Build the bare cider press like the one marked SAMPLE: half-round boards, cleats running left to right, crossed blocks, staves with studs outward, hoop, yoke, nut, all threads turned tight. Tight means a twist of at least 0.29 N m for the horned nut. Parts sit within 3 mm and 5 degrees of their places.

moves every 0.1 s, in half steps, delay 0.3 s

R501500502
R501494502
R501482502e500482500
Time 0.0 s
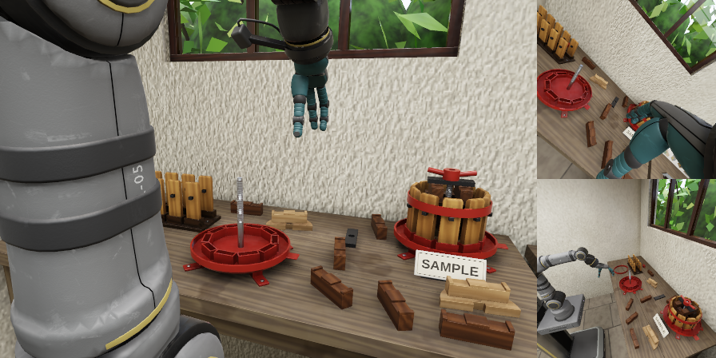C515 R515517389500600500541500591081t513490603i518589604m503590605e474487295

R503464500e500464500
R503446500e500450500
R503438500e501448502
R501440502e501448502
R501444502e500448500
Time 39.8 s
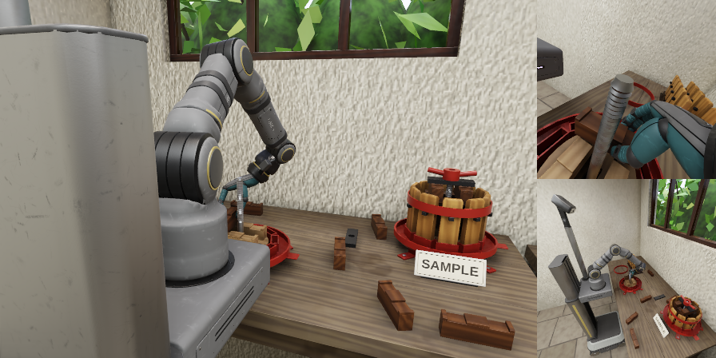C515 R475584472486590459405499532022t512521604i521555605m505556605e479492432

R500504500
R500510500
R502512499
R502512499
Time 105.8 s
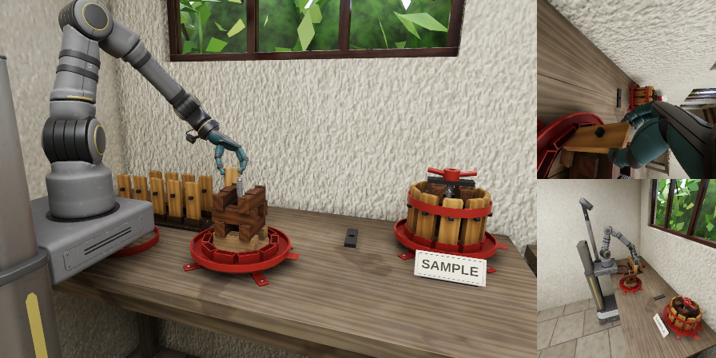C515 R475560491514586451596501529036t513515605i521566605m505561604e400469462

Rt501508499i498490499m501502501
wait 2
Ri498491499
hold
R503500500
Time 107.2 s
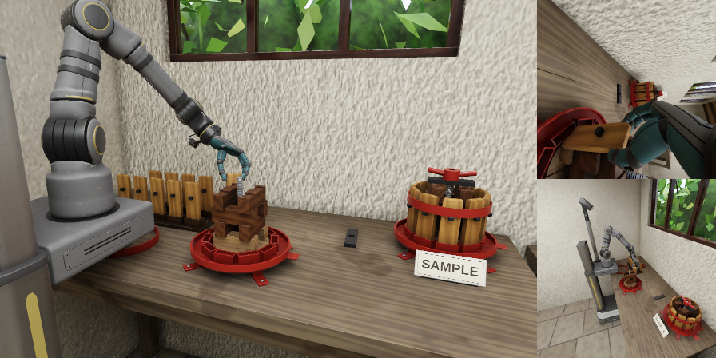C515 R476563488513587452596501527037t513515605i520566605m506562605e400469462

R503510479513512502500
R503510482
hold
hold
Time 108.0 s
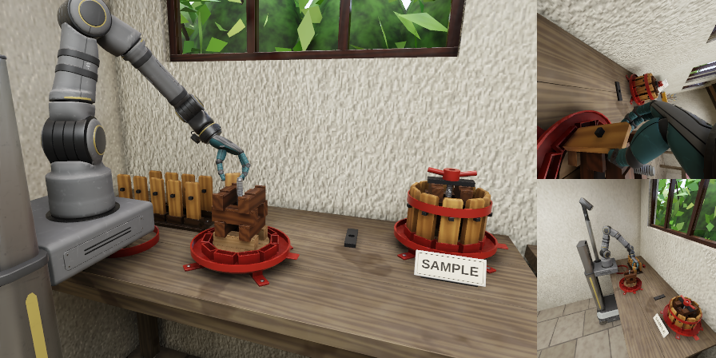C515 R475562487507593463599499516037t513515605i520566605m506563605e401468458

R503506495506500500500
R503510492507500502500
R503510495
R503512495503500500500
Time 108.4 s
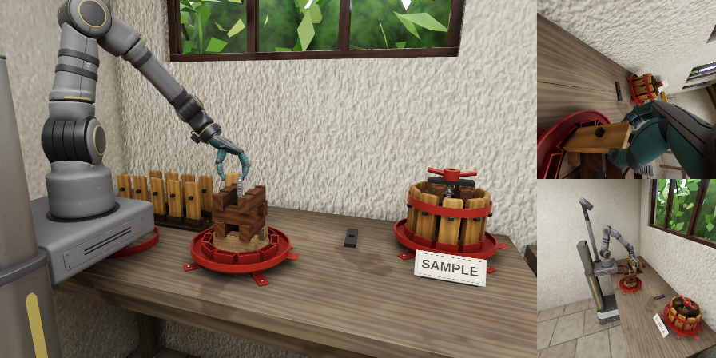C515 R475562487507593463599499516036t513515604i520566605m506562605e401468458

R502512499
R502514499
R500514500
R501514502
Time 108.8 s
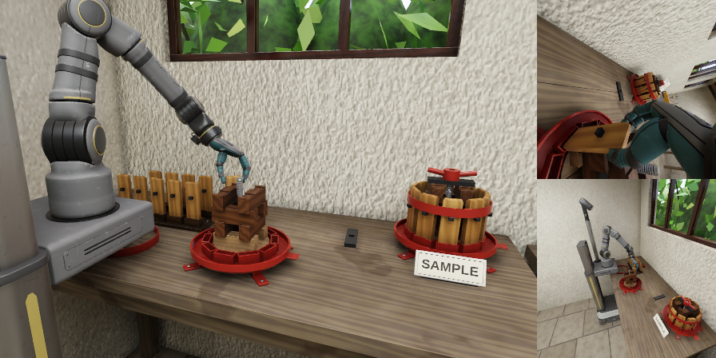C515 R476564486507594466599499516036t513515604i520566605m506562605e401468458

R501514502e494506521
R501514502
R501512502
R500512500
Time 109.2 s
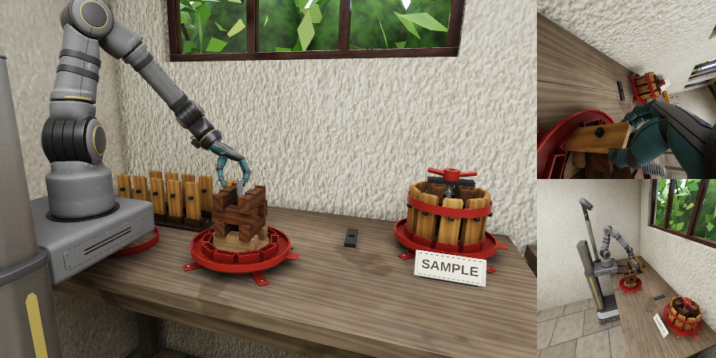C515 R476567485507594467599499516036t513515604i520566605m506562605e401468460

R501514502
R500514500
R501512502
hold
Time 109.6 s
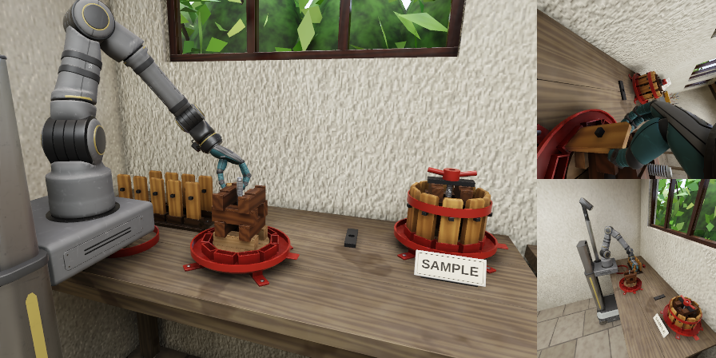C515 R476569486507594467599499516036t513515604i520566605m506562605e401469464

hold
hold
R502500499t501509499i499492499
R502498499t500503500i500498500
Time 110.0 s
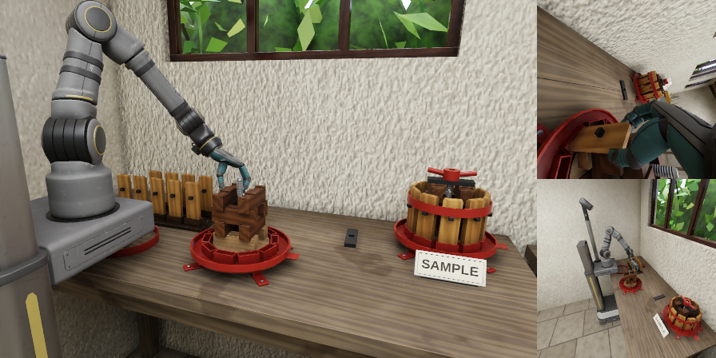C515 R476571486507594467599499516036t513515604i520566605m506562605e400470466

Rt500499500i500501500m500501500
Rt500499500i500502500m500502500
Rt500498500i500502500m500503500
R501496502t500498500i500502500m500503500
R500480500t500493500i500506500m500508500
R501462502t500497500i500502500m500504500
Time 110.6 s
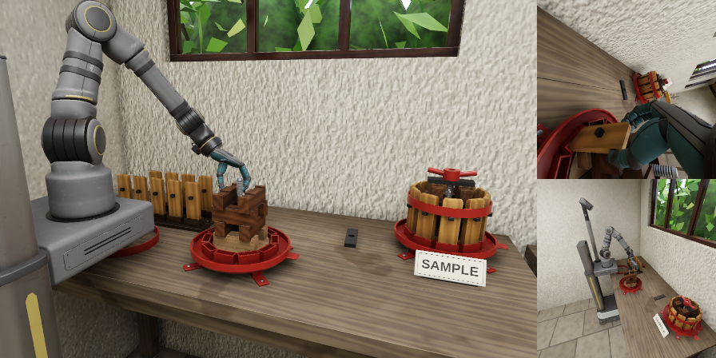C515 R476571485507594467599499516040t512513605i520568605m506563605e400470466

R500444503500502500500t500495500i500503500m500506500
R499438508498504501500i499500500
R495450528494512502500
R486472551489520502500
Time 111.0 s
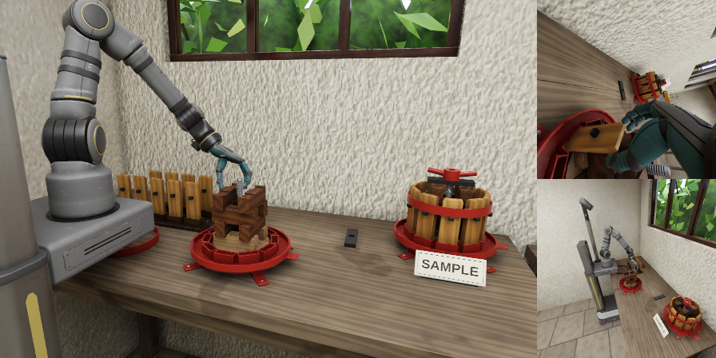C515 R476567486507594467599499516049t512509605i520572605m506569605e401469463

R470492584484528503500
R452504610484534503500
R437508626487538503500
R427512632489540502500
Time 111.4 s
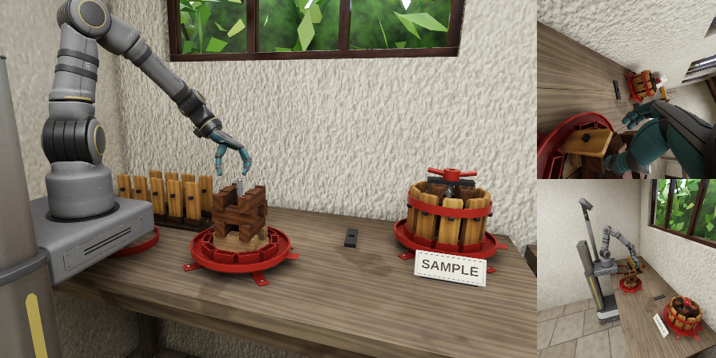C515 R474559491503593463600500508053t512507605i520572605m506572605e400468459

R421514632489538502500
R423516628490538501500
R432518611493532501500
R445524592496526501500
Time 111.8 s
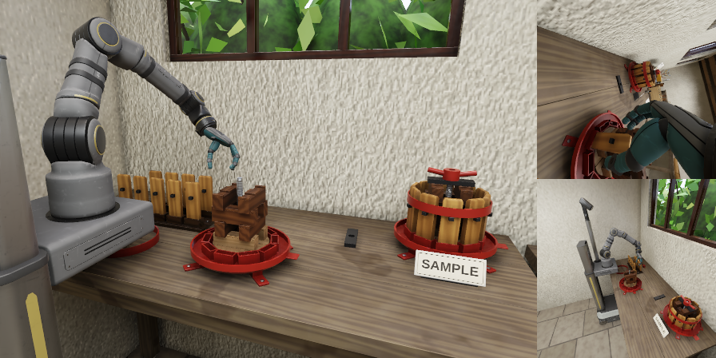C515 R463560512493589456599501485053t512507605i520572605m506572605e397477479

R463530561496518501500
R479534534
R493526514
hold
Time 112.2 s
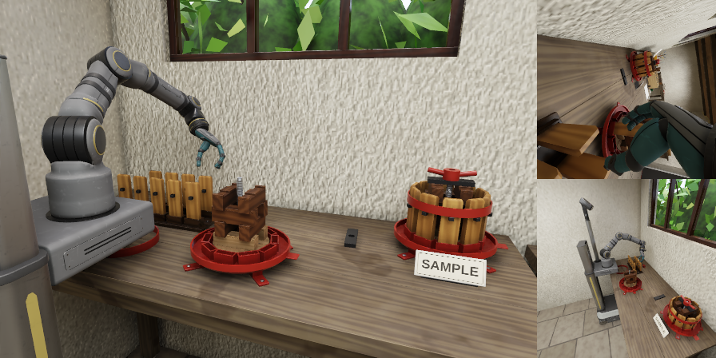C515 R451564531484587453594500467053t512506605i520572605m506572605e397492494

hold
hold
hold
hold
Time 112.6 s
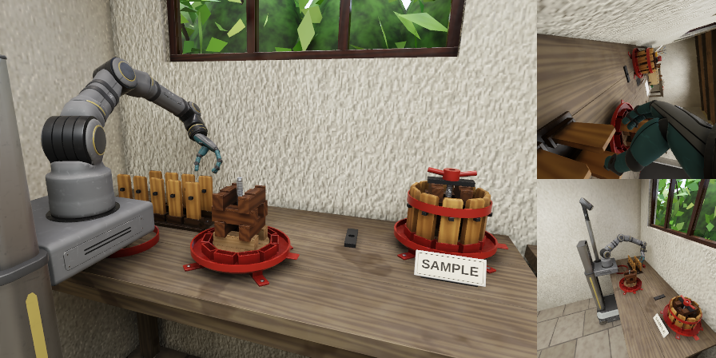C515 R449568534482586453593500465053t512506605i520572605m506572605e398498498

hold
R502498499
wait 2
R500516497
R500532497501502502500t501503500i500497500m500497500
R500546497t501505500i500495500m500495500
R502544499
R502530499500500500500t500504500i501495500m500495500
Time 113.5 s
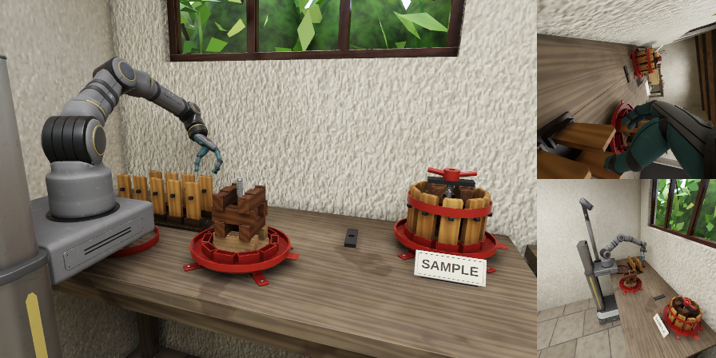C515 R449569534482587453594500465053t512507605i520572605m506572605e398498498

R503514500t500504500i501495500m500495500
Rt500504500i500495500
Rt500499500i500498500m500501500
Rt500505500m500499500
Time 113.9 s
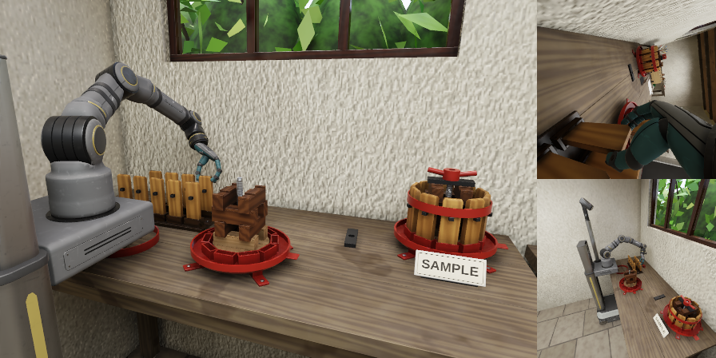C515 R449576533482587454593500464043t513511605i520567605m506566605e398501500

Rt501511498i499496499m500496499
Rt501515498i499494499m500493499
hold
Rt501514498i500492499m499492498
R502498499
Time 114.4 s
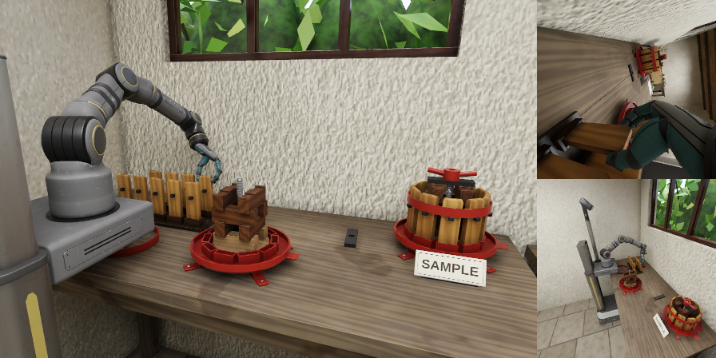C515 R449576533482587454593500464042t512511605i520565605m506565605e398501500

R502486499
R502470499
R502456499500498500500
R505452496500496500500
R513456491501486502500
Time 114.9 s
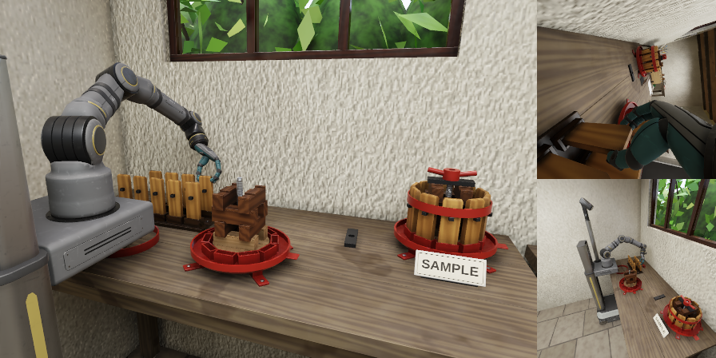C515 R449576533482587453593500464039t513513604i520564605m505564605e398501500

R522464483503478503500
R530474479505470503500
R533480477507466505500
R537484473505460506500
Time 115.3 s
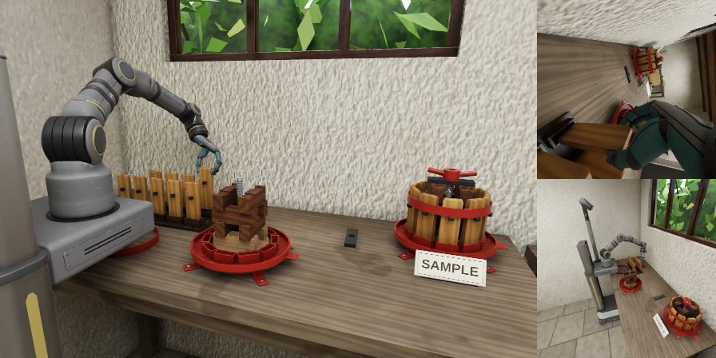C515 R450568533483587453594501467039t513513604i521564605m505564605e398497497

R545484469507454508500
R557484459505442509500
R566482451506430510500t501515498i498491499
R572484446505422512500i498489498m501499500
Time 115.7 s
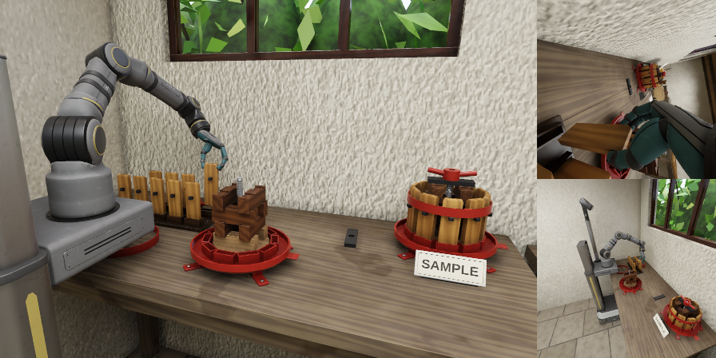C515 R456565529490588453599504486039t513513604i521564605m505564605e397488491

R573484444503418513500
R574486441502416511500
R572488440502414511500
R568490441499416508500
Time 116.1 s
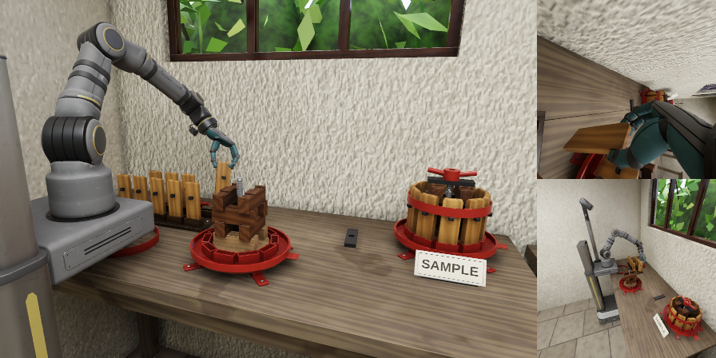C515 R466562521502589455596510525035t512515604i521566606m505559604e399478479

R564492442500420506500
R556492446500426503500
R551494448502432499500
R545494451502438496500
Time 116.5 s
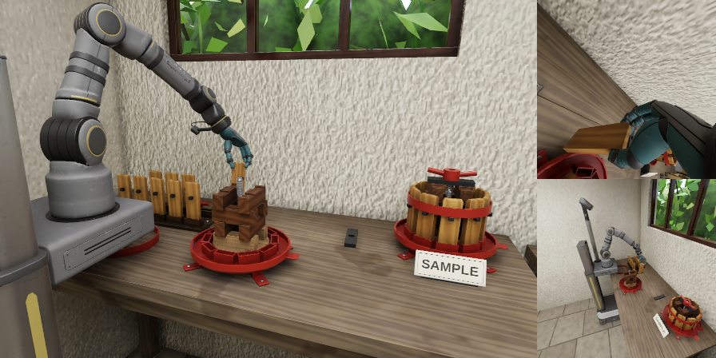C515 R479560511518590461571516568035t512515604i521566605m505559604e406471465

R541498449503440495500
R539498448505438496500t503513497
R539498448506436495500
R541500443510432494500
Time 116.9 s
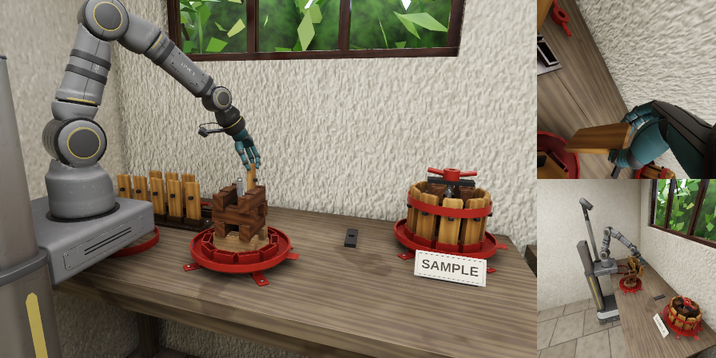C515 R489559503532590471537516591035t512515604i521566605m505559604e412469454

R540502433515422493500
R541504425519416491500
R537506420521416490500
R525512428518430493500
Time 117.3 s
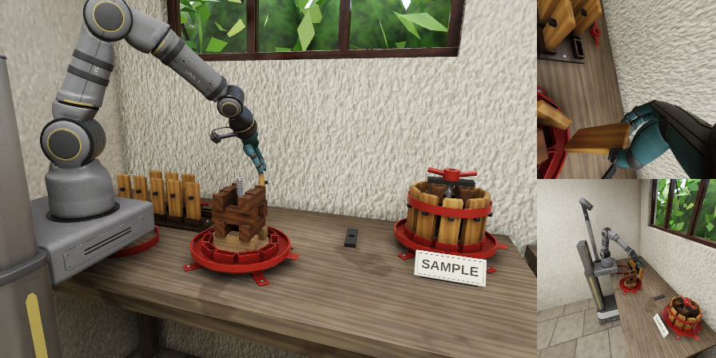C515 R494559495541590485506513599035t512515604i521566605m505559604e419470445

R506516442513450497500t503512498i497488498
R493516464507472499500t503510499m500501501
R491510481t503508499i498490498m500502501
R495506494500496500500
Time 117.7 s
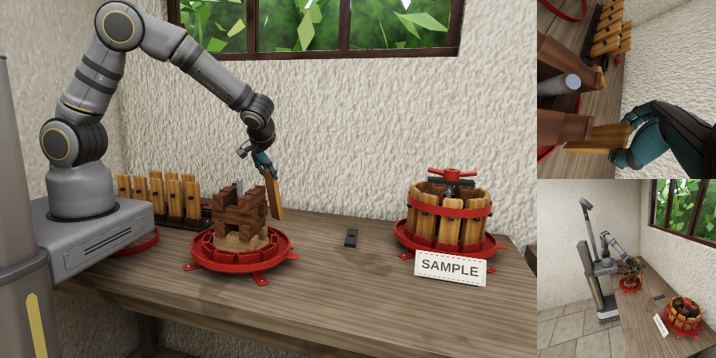C515 R501560484545588516460504592035t512515604i521566605m505560604e431475436

Rt502510499i499490499m501500500
Rt501511499m501499500
Rt501513498i498489498m501498499
hold
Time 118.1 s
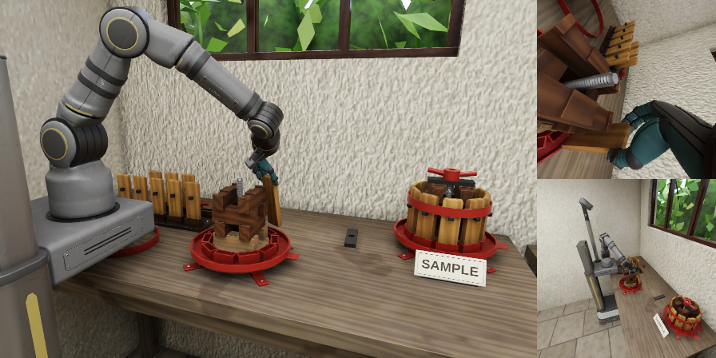C515 R501562477542586528445500583037t514514604i520566605m505561605e433478433

Ri498488498
R500500503
R498500504m500499500
hold
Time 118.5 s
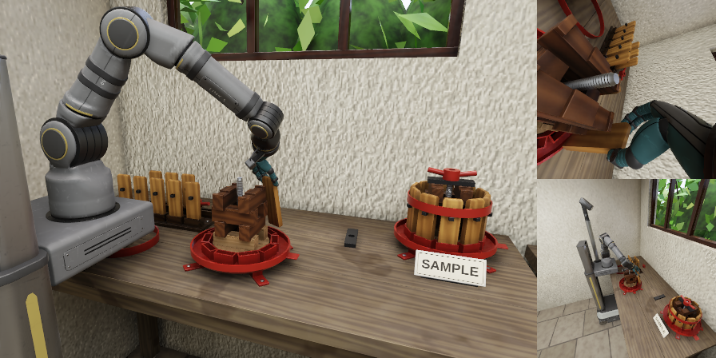C515 R501562477542586528444500583036t513514605i520565605m506560605e433478433

hold
hold
R505488503497502503500
R511480506494506508500
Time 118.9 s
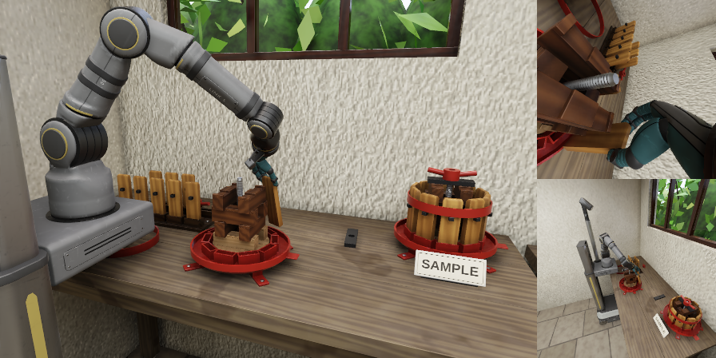C515 R500563478542587528444500583036t513514605i520565605m506561605e433478433

R519482510487512519500
R519494510485516526500
R508506503486514523500
R495512494492510515500
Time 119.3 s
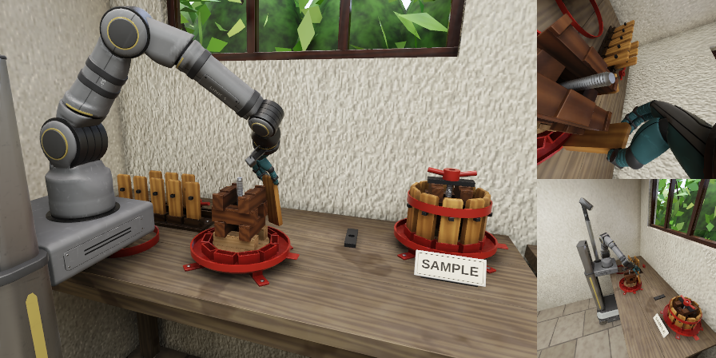C515 R501561478541588526445500584036t513514605i520565605m505561605e433478433

R488510492
Rt500513498
hold
hold
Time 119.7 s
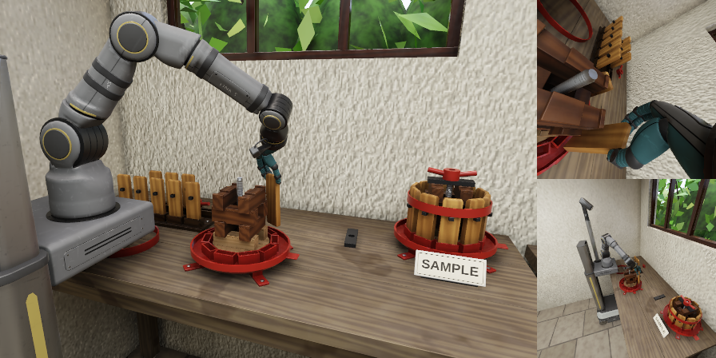C515 R503561478530594516452500588036t513514605i520565605m505561605e436479436

hold
R499502498501500502500
R497506497501500504500
R496510495
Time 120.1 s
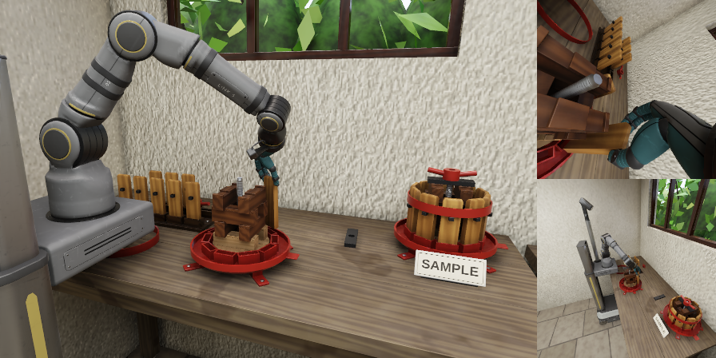C515 R501562478530594516453500588036t512515604i520565605m505561605e435479436

R497510497
R497512500
R498512501t503513498i499489498
R498514501
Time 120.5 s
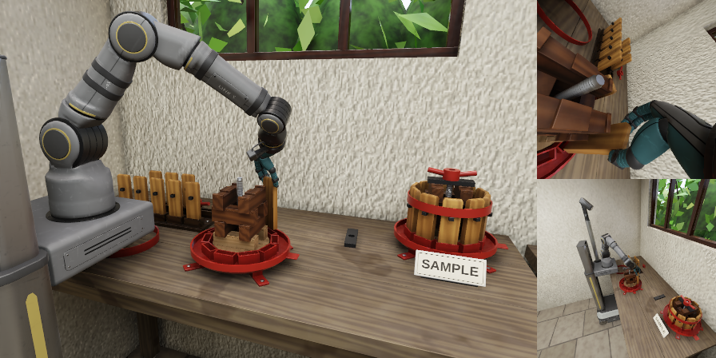C515 R501563477528595516453499588036t511515604i520565605m505561605e436479435

R498514501
R500514500
R501514502
R501514502
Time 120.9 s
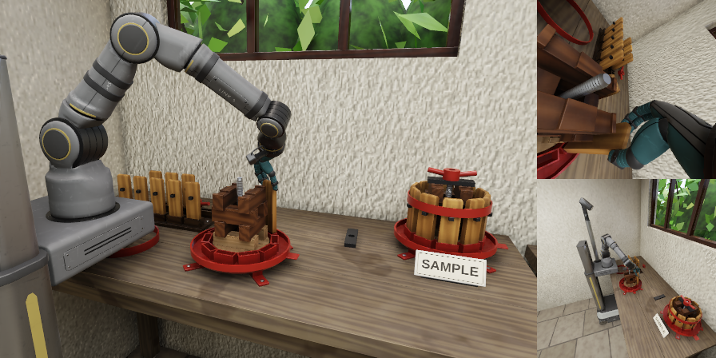C515 R501565477528595516453499588036t512514604i520565605m505561605e437480435

R501514502
R498512501
R498512501
R498512501
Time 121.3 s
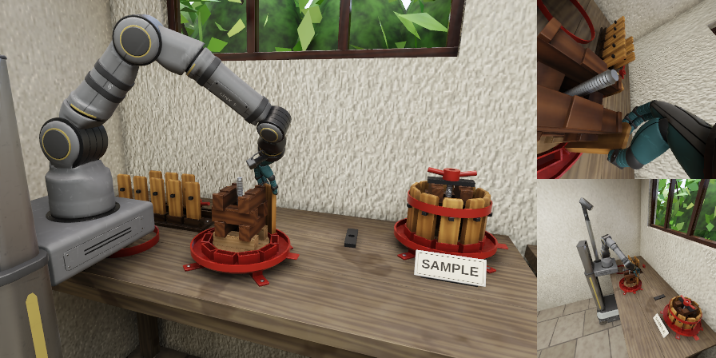C515 R501568477528595516453499588036t512514604i520565605m505561605e438481435

R500510500
hold
hold
hold
